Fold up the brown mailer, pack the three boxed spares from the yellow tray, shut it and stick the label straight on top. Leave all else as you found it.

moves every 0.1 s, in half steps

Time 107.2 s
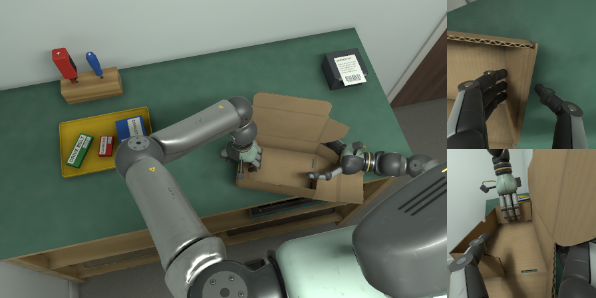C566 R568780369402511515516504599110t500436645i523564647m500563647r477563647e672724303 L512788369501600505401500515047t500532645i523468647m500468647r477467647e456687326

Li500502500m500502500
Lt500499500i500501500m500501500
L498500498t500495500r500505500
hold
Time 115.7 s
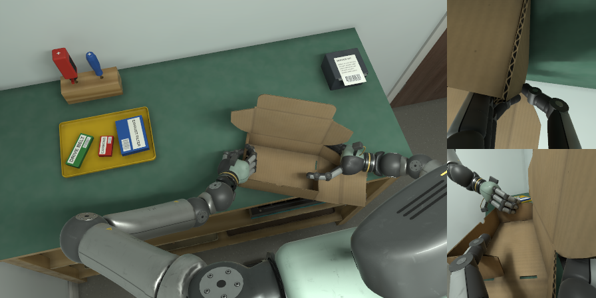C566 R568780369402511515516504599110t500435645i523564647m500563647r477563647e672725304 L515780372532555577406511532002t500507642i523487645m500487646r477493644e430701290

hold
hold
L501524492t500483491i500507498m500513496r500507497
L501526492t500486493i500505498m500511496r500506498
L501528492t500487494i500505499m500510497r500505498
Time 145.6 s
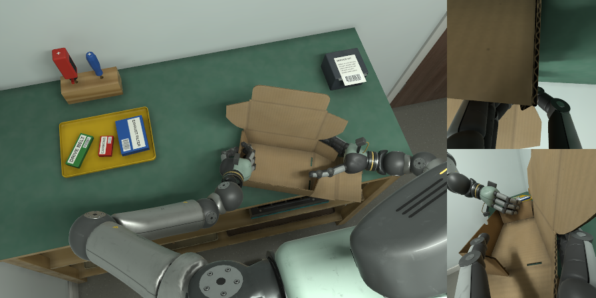C566 R570779369402512515517516597119t500432648i523570648m500569648r477570648e673725302 L513780373517558580402502520008t500514645i523483646m500488647r477494646e433705291

R500504498512500496500i500505498
R500504498510500497500
hold
R499504496504500499500i500499500
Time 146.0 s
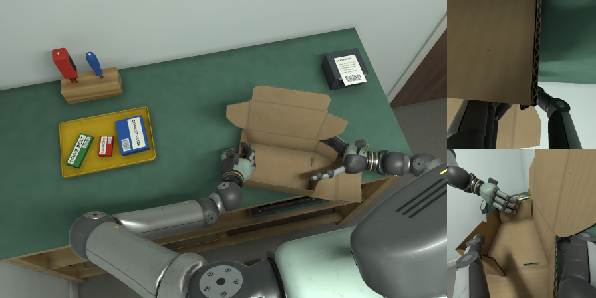C566 R570780370402512515516508598126t500425645i523577645m500573646r477573647e673724302 L513780373518558580402502520008t500514645i523483646m500488647r477494646e433705291

Rt500499500
Ri500498501
hold
Ri500498501
R499506494504500499500t500502500i500501500m500498500r500498500
Rt500505500m500495500r500495500
R499506492
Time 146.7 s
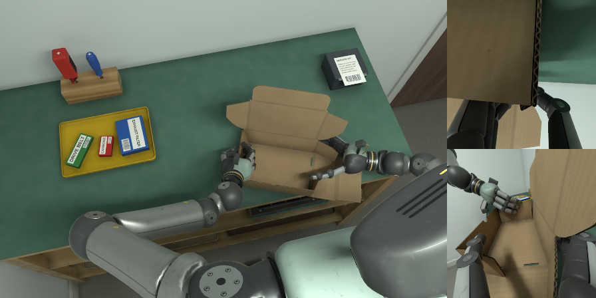C566 R570780370402512515516508598125t500427645i523577645m500571647r477570647e673725303 L513780373518558580402502520008t500514645i523483646m500488647r477494646e433705291

Rt500504502i500494502m500498501r500498501
R499506492t500515505i500487505m500493503r500493503
R498506490t500527506i500482506m500487504r500487504
Rt500526504i500485504m500487503
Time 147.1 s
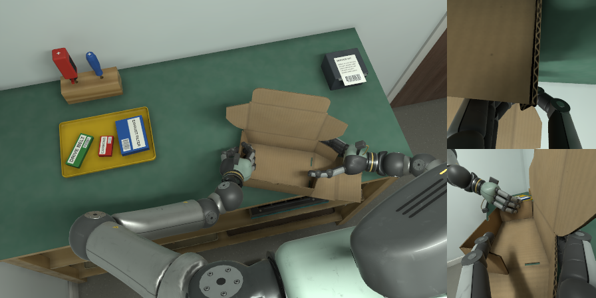C566 R570780369402512515516507598098t500445651i523565650m500561650r477561650e673725302 L513780373518558580402502520008t500514645i523483646m500488647r477494646e433705291

Rt500520501i500488502m500490501r500490501
Rm500493500
Rt500503498
Rt500496497i500500498m500498499r500499499
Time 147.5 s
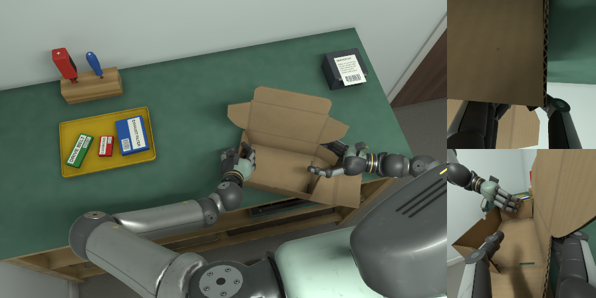C566 R570781369402512515516506598078t500459650i523556651m500554650r477554650e673725302 L513780373518558580402502520008t500514645i523483646m500489647r477494646e433705291

Rt500471494i500512495m500516496r500514496
Ri500512496m500519495
R500498498t500478496m500513497
Rt500487496m500503499
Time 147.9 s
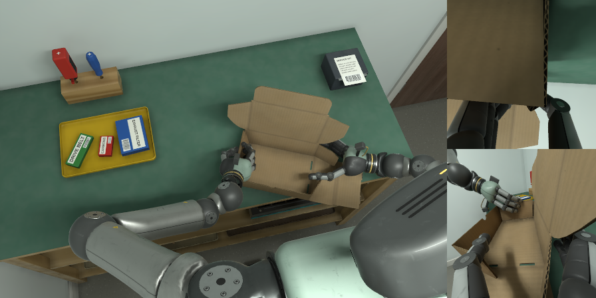C566 R570780368402512515516506598120t500433646i523567647m500570646r477567647e673725302 L513780373518558580402502520008t500514645i523483646m500489647r477494646e433705291

Rt500491497m500498501 L500498498
hold
Rt500496498
Rt500498499
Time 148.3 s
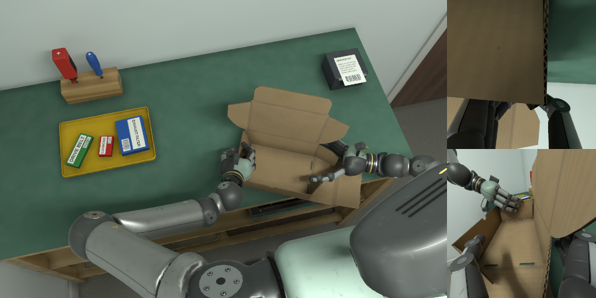C566 R570781368402512515516507598124t500427643i523568647m500568647r477568646e673725302 L513780373518558580402502520008t500514645i523483646m500488647r477494646e433705291

Rt500500499
Rt500501500
Rt500502501
R498498498t500503501
Rt500503501
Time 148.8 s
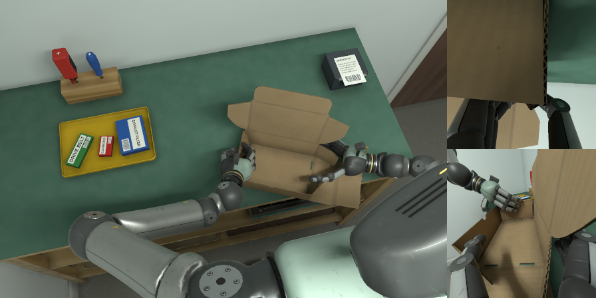C566 R570781368402512515516506598122t500428644i523568647m500568647r477568646e673725302 L513780373518558580402502520008t500514645i523483646m500488647r477494646e433705291

R498498498t500502501 Lt500494497m500504499
hold
hold
hold
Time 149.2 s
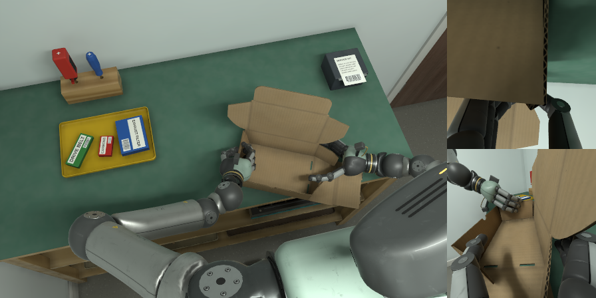C566 R570781368402512515516506598120t500430645i523568647m500568647r477568646e673725302 L513780373518558580402502520008t500515645i523483646m500488647r477494646e433705291

R514486500500502498500t500501500i500499500m500499500r500499500 L500502498
R532476499499502496500 L500504498t500492497m500506499r500503499
R543482491495504493500 L500504498t500491496i500502499m500506498
R549494486492506489500 L498506498t500490496m500507498r500504499
